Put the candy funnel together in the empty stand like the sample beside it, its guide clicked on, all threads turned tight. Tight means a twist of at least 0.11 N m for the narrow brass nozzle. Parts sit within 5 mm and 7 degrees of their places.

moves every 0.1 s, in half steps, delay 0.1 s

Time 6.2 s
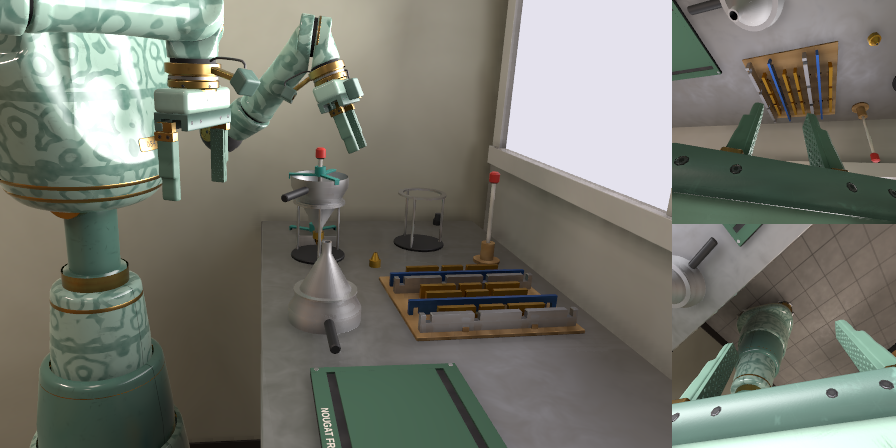C516 R455545436501600501467501406110e401487393 L513544518540591487531499595046e443541556

B506481449
B506484458
B505488468
B503492479
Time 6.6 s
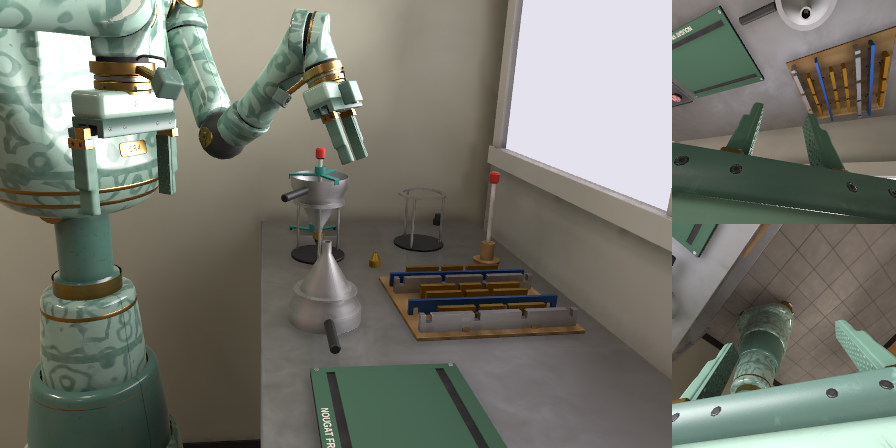C516 R440545417501600501453501412110e377487381 L511544488537591481546499589046e448541534

B501496490
hold
hold
hold
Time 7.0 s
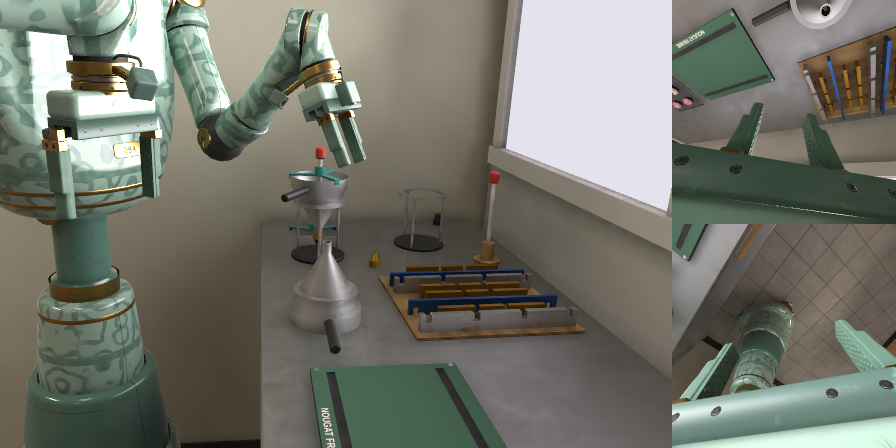C516 R439545416501600500451501413110e374487380 L510544486537591480548500588046e448541532

hold
hold
hold
hold
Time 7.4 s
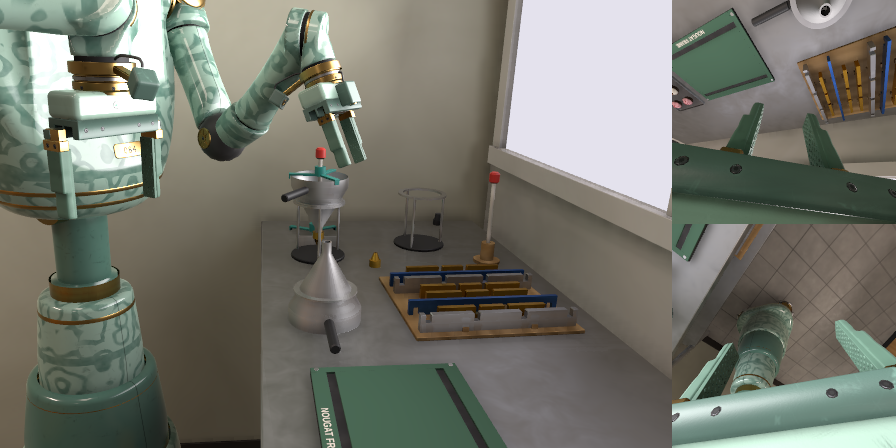C516 R439545415501600500451501413110e374487381 L510544485537591480548500588046e448541532

L503512520500488504500
L507526541497474510500
L512542561497460514500
L516552579498450515500
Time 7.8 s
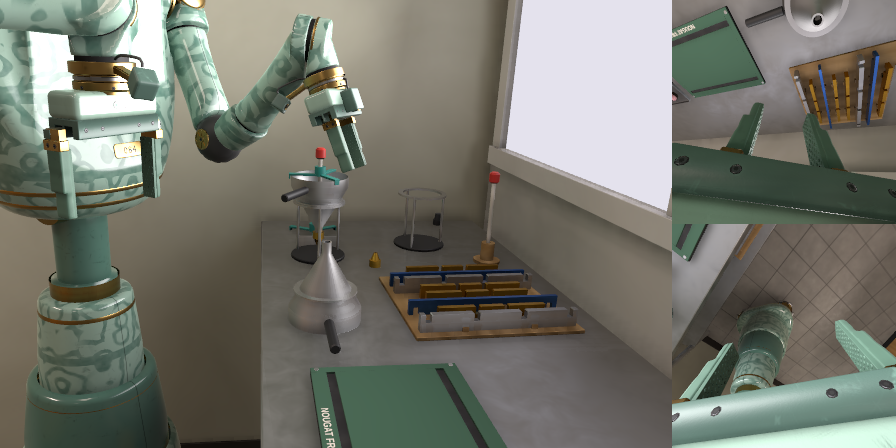C516 R439545415501600500451501413110e374487381 L512549494534593485531504595046e445542533

L519560590500442516500e487514523
L518564596499436518500e493512526
L518564599501434514500
L518566599503434511500
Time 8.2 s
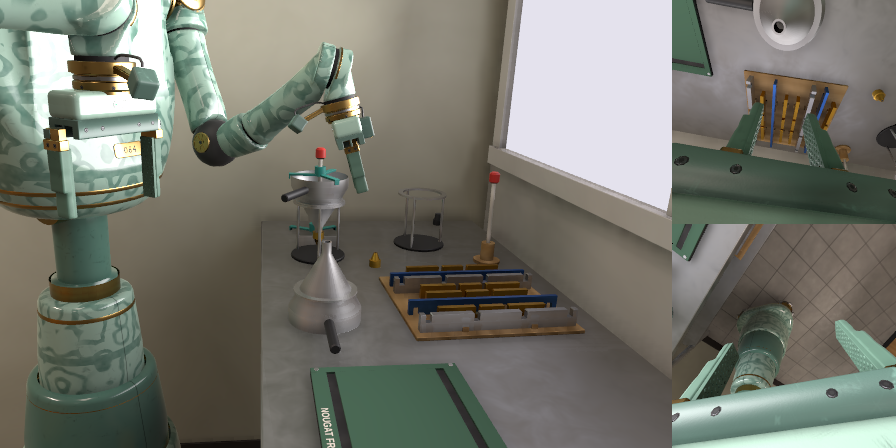C516 R439545415501600500451501413110e374487381 L516563514526597500483505598046e444545539

L518564599504434509500
L518564599505434507500e509506533
L518564599507434504500e514506537
L518562599508434502500e516502536
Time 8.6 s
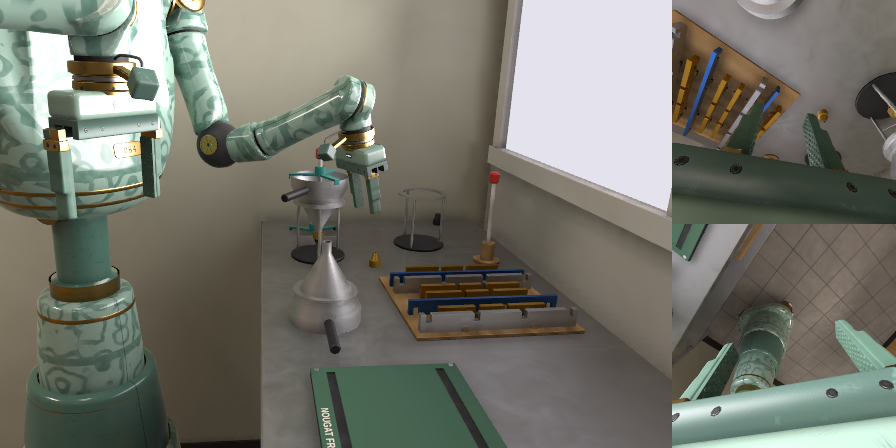C516 R439545415501600500451501413110e374487381 L521578536516598515437499578046e445546546

L519562597509434500500e519498536
L519562597513434498500e524496536
L519562597515434494500e528494536
L520562596516436493500e531490535
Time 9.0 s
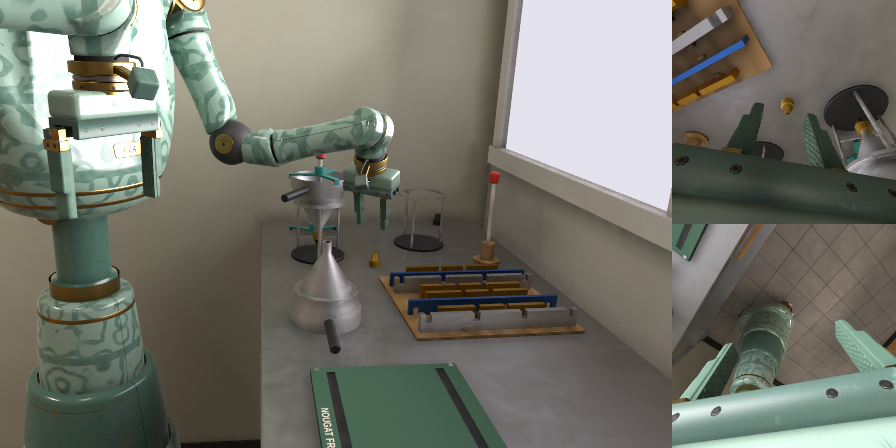C516 R439545415501600500451501413110e374487381 L525592558506595529407495536046e451545553

L516554587514444492500e533486532
L514546574514452492500e533484527
L511534554511464492500
L508520534507478495500
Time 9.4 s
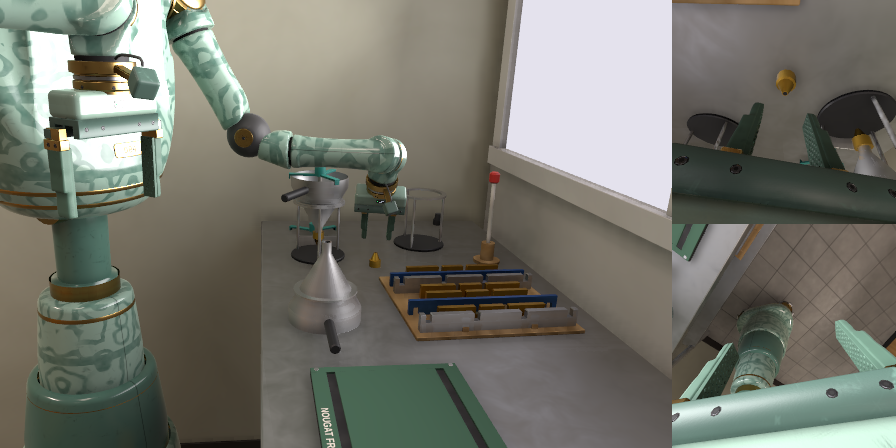C516 R439545416501600500451501413110e374487381 L529603575498592539400499498046e458542559

L504508518504490497500
hold
hold
hold
L501500498
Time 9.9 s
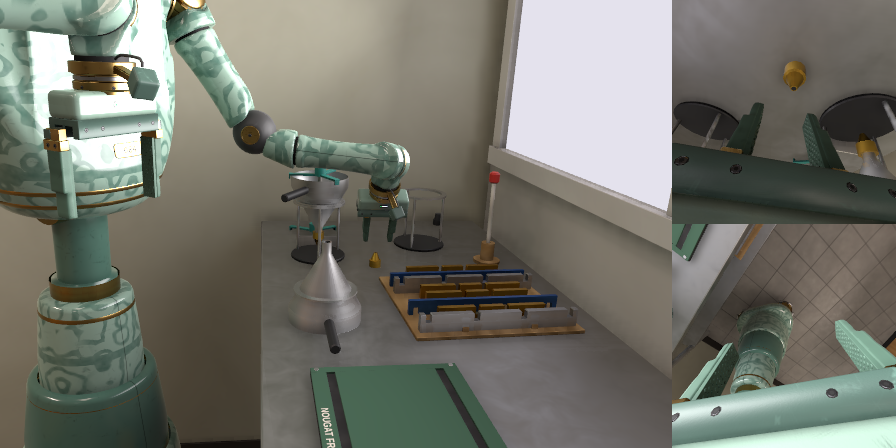C516 R439545415501600500451501413110e374487381 L529604577497591541400500494046e460541560

hold
L499504493500500500497
L498514483
L498526474498500499494
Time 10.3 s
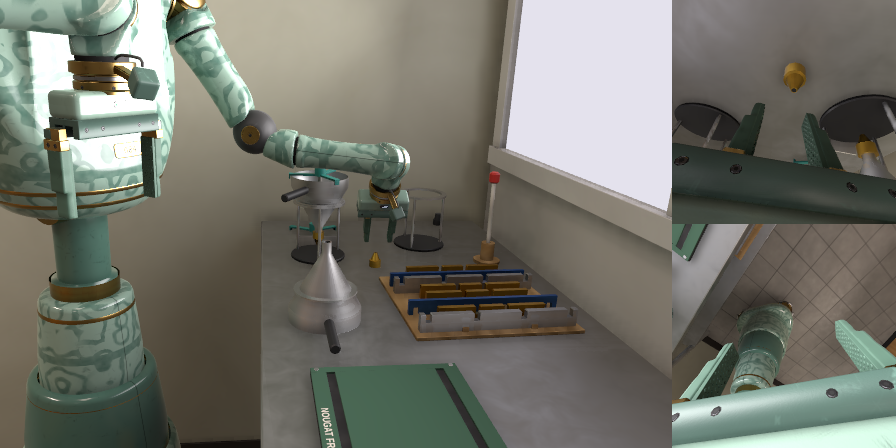C516 R439545415501600500451501413110e374487381 L529605576497591541400500494043e460541559

L496536470
L495540479
L498538499
L500532509
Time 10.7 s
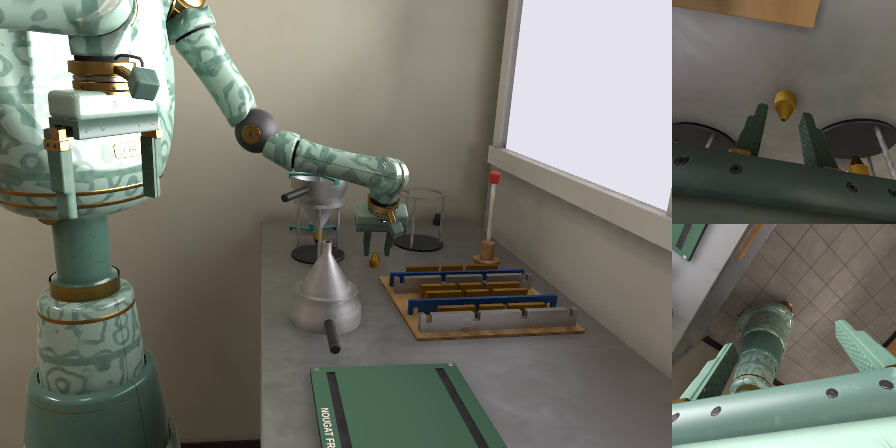C516 R439545415501600500451501413110e374487381 L529613571497591541400500494037e462539558

L499524511
L500514509
hold
L500500500
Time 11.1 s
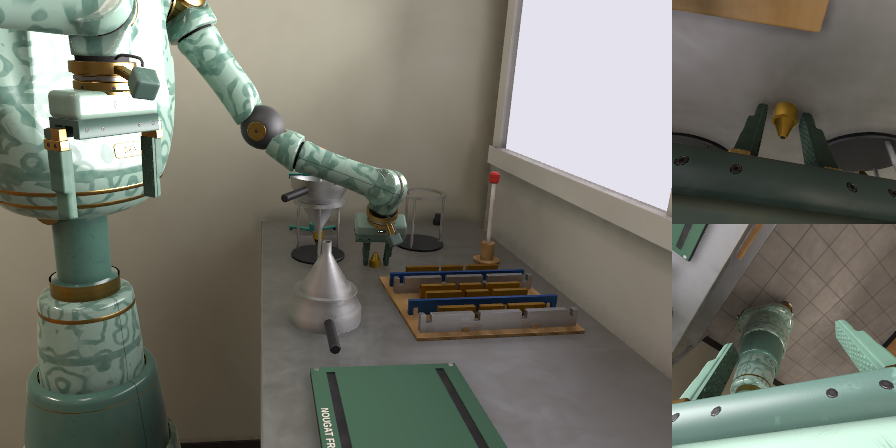C516 R439545416501600500451501413110e374487381 L528618573497591540400500494037e464538559

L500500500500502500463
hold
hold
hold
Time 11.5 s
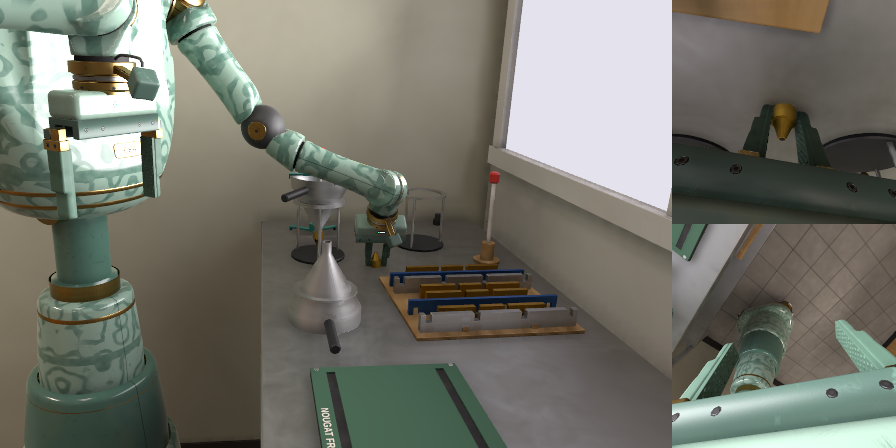C516 R439545415501600500451501413110e374487381 L529618573498591540400500495027e464538559

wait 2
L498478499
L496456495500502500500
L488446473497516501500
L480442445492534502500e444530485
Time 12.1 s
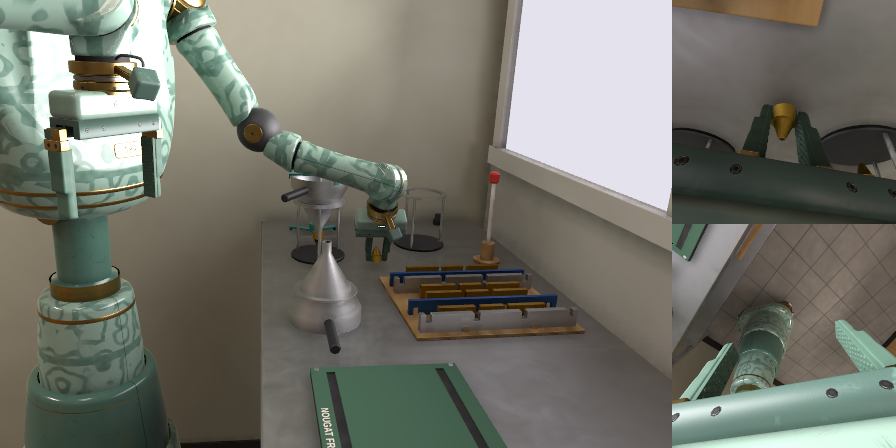C516 R439545415501600500451501413110e374487381 L528613573498592540400500495027e461540559

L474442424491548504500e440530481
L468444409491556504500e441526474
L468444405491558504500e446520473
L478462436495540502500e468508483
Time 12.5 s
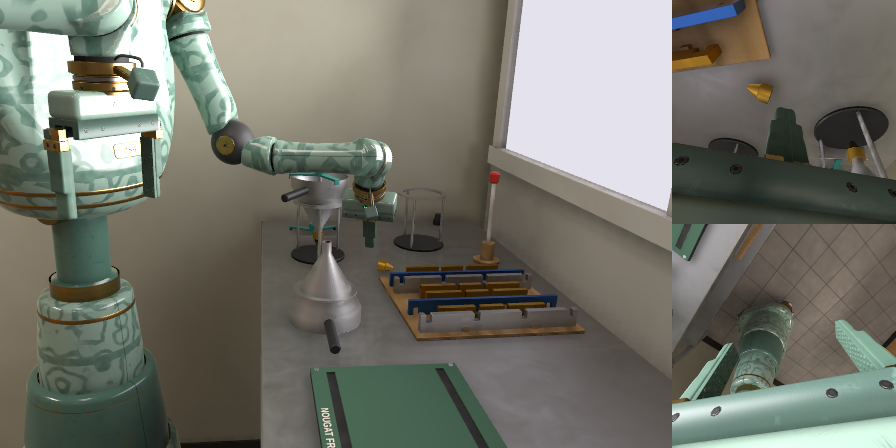C516 R439545415501600500451501413110e374487380 L522599554510594531406499534000e445548553

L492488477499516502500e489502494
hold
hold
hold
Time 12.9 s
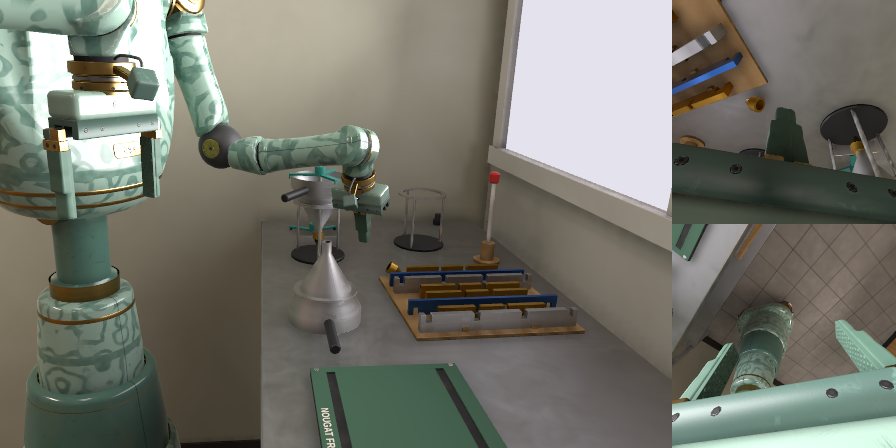C516 R439545416501600500451501413110e374487381 L520596549513595529411499546000e443548553

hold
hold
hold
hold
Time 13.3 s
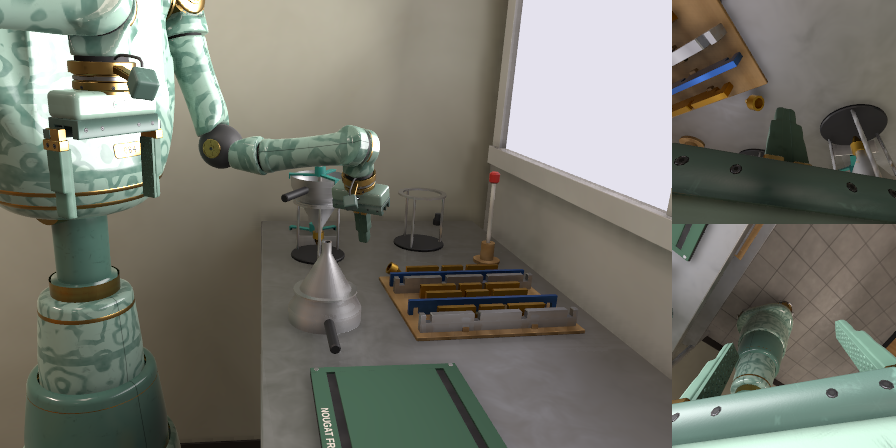C516 R439545415501600500451501413110e374487381 L520596549513595529411499546000e443548552

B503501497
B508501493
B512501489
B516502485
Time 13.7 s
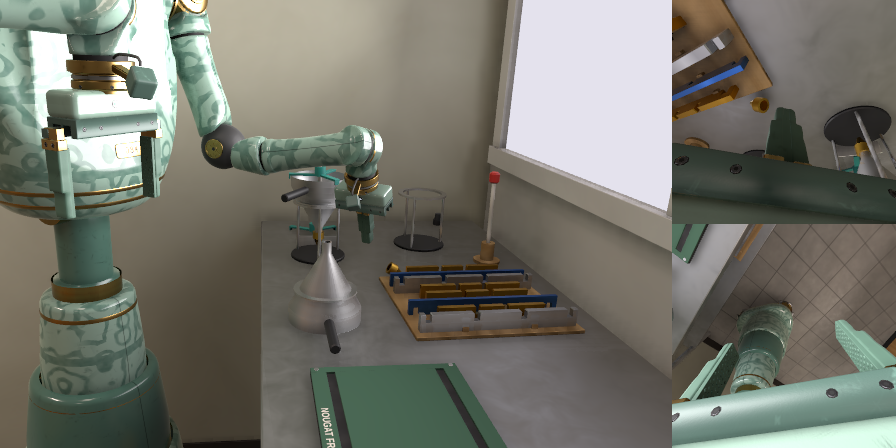C516 R439544413501600500449501414110e374487380 L523596545514595528412499547000e447548550

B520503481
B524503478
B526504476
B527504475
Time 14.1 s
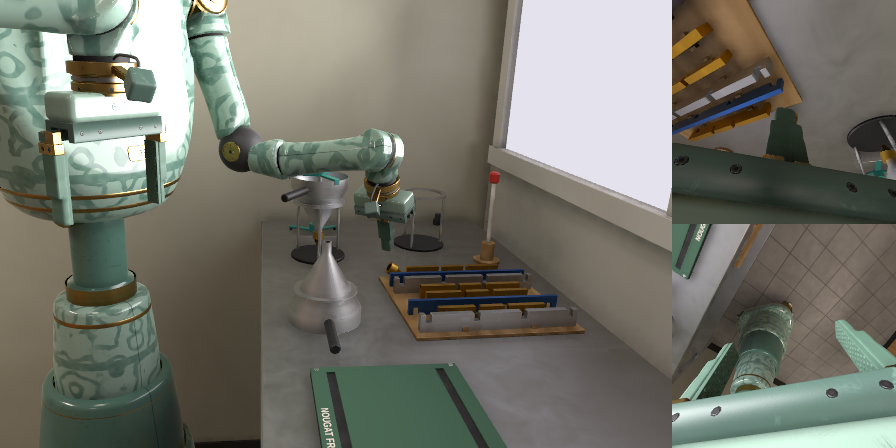C516 R442544407501600500445501417110e375487378 L533596534515595527415499552000e455548545

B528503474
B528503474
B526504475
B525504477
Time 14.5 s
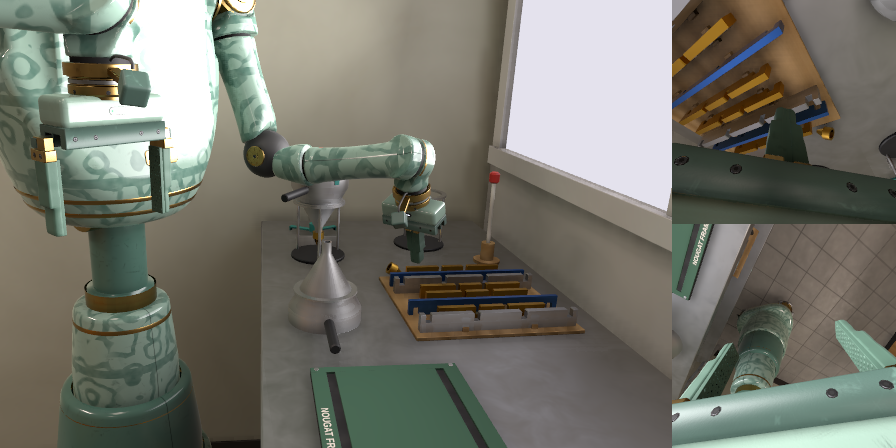C516 R445545397501600500437501422110e376487373 L548596515518595526420499559000e472548531

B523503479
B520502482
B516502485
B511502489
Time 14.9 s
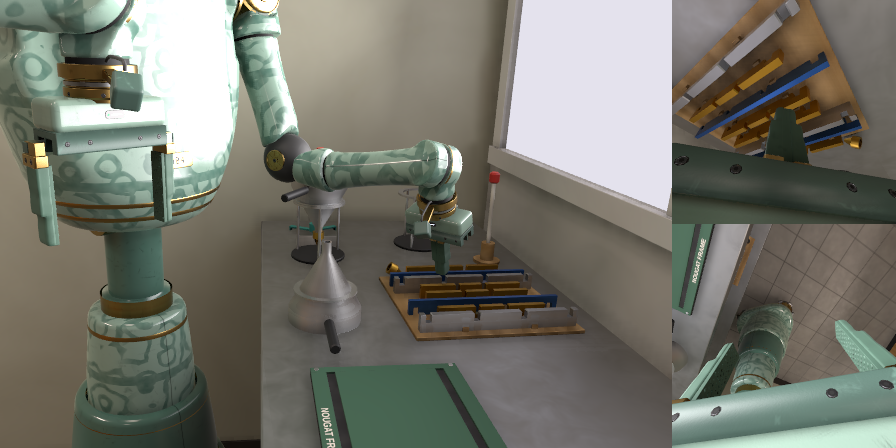C516 R447545390501600500433501426110e376487370 L556596502519595525423498564000e482548523

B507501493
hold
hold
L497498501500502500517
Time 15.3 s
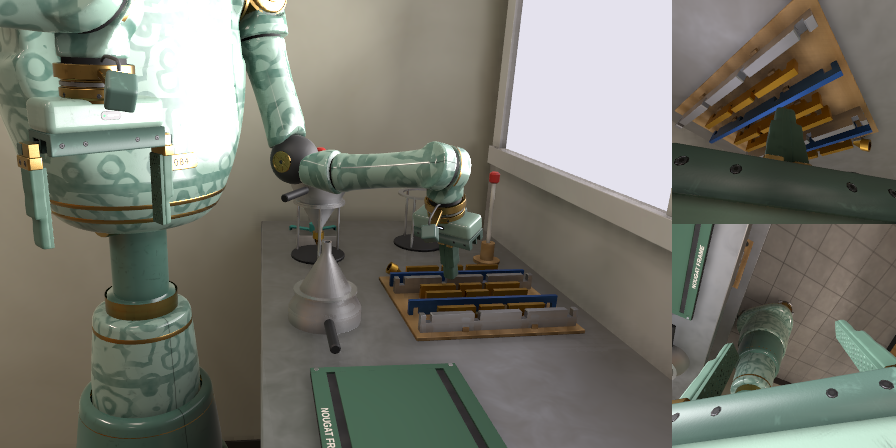C516 R447545389501600500432501426110e376487370 L557596500519595525424499565000e483548521

L498498504502512505500
L498498508503524511528
L497498514502536517500
L495498518504548523500
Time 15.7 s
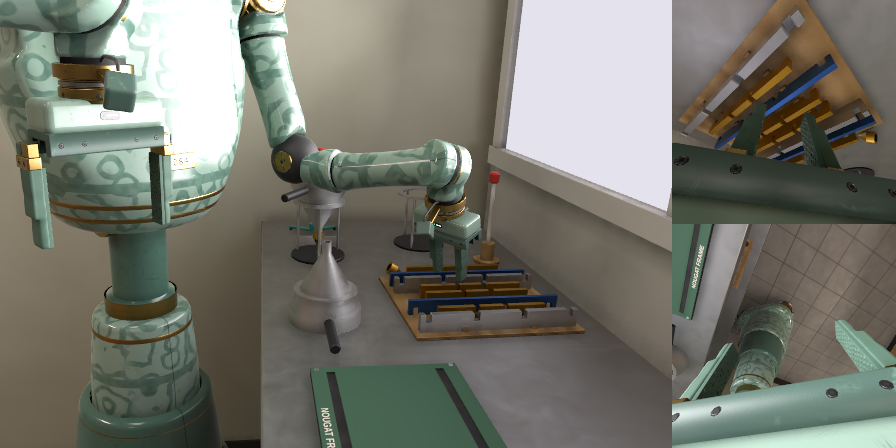C516 R447545389501600500432501426110e376487370 L557596501516596523437492577040e484548523

L494498524504556525500
L492498527502562526500e517498535
L493498530499564527500e517498539
L492498532499564527500e516498536
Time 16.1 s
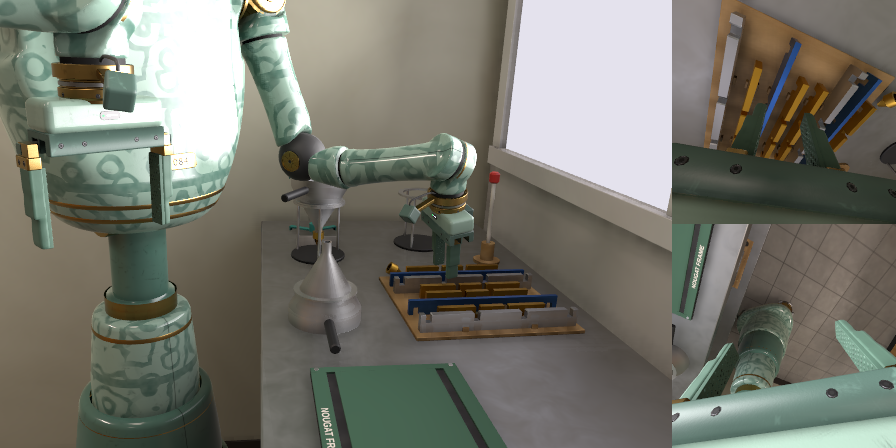C516 R447545389501600500432501426110e376487370 L555595507507598520480482596040e488548530

L490498535498562524500e514498537
L490498538495562525500
L491498541494564524500
L490500543492564523500
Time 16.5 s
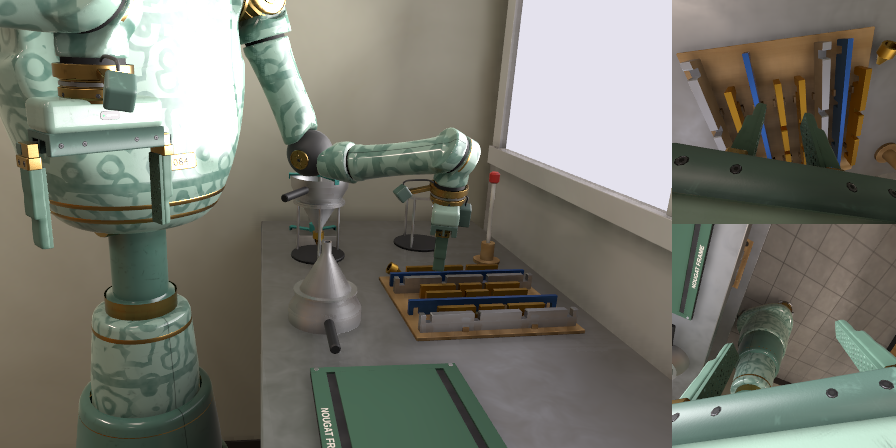C516 R447545389501600500432501426110e376487370 L553595515497599516531486594040e491547539

L489500544492564523500
L488500546490564522500
L488500546488564521500
L490498547487564520500
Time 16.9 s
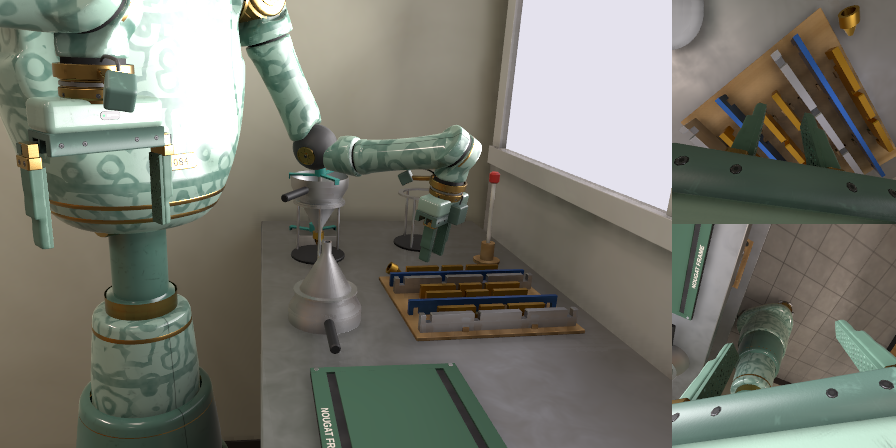C516 R447545389501600500432501426110e376487370 L551595525487598513574501568040e493545549

L490500547484562521500
L490500547482562520500
L490500547480562519500
L491498545479562518500
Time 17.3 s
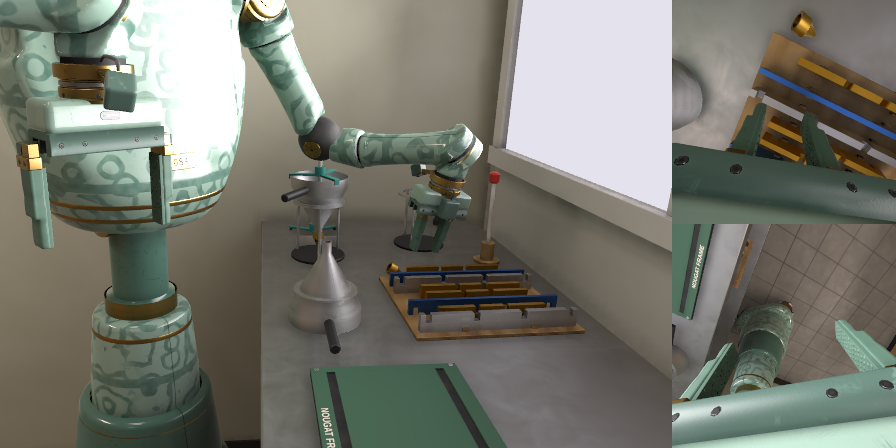C516 R447545389501600500432501426110e376487370 L549595534478597509593519531040e495543556

L489498544477562517500
L489500544475562516500
L489502544473562515500e508480536
L490502543474562513500e507482529
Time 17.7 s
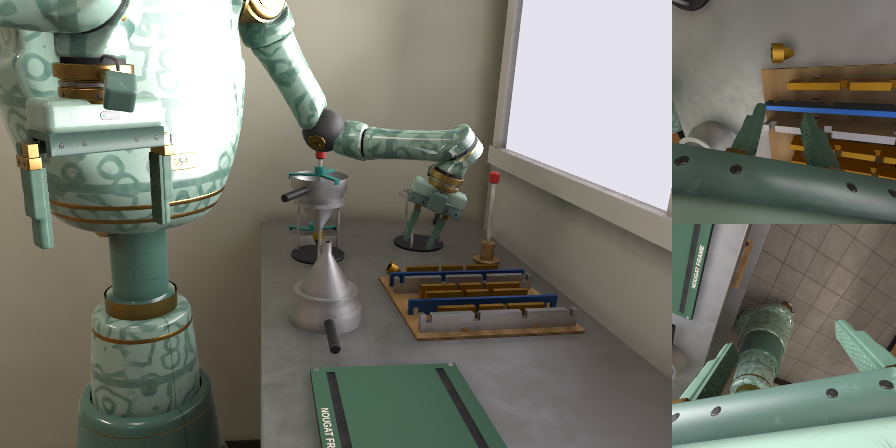C516 R447545389501600500432501426110e376487370 L547595545467594504591533474040e497538565

L491506541472562514500e504490514
L491510536470560513500e508488514
L491514534468558512500e512486516
L492516532466558511500
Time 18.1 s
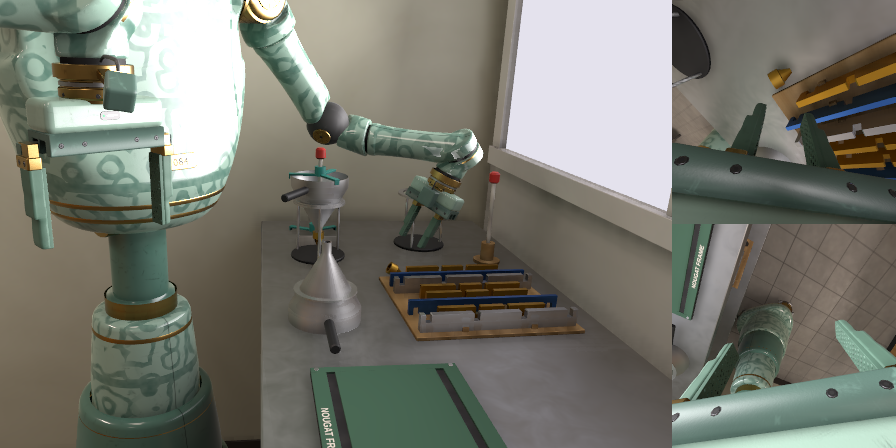C516 R447545389501600500432501426110e376487370 L546597553459591501569532435040e498536568

L493520528465558510500
L493524526465556510500
L493524521466550508500
L496522516469544506500
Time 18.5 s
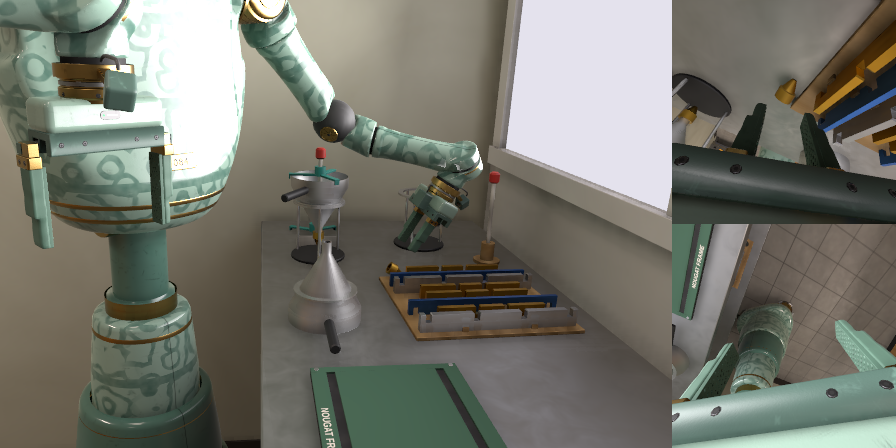C516 R447545389501600500432501426110e376487370 L544602559449586496532514406040e502535567

L498518512478532502500
L498512508487522502500
L498506504493512501500
L500500500
